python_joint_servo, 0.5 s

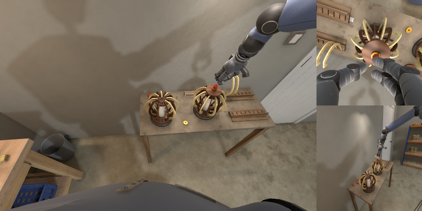R joints 125 44 -137 115 -52 1 40, 763 -293 337, 25 5 -97, -42 90 -7, 11, tips 0 -17 176, 15 16 178, -15 16 178. Torso joints 858. Base. Head 8 53. Camera 130 3 866, 60 9 -80, 14 -99 0
arm.servo_j([2.176, 0.760, -2.391, 2.015, -0.912, 0.015, 0.706])
arm.gripper.move(0.011)
arm.move_thumb(0.000, -0.017, 0.176)
arm.move_index(0.015, 0.016, 0.178)
arm.move_middle(-0.015, 0.016, 0.178)
torso.move(0.858)
base.move(0.000, 0.000, 0.000)
head.move(0.136, 0.921)

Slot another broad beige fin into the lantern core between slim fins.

arm.servo_j([2.034, 0.929, -2.347, 1.795, -0.879, 0.079, 0.106])
arm.move_thumb(0.000, -0.018, 0.176)
arm.move_middle(-0.015, 0.015, 0.178)
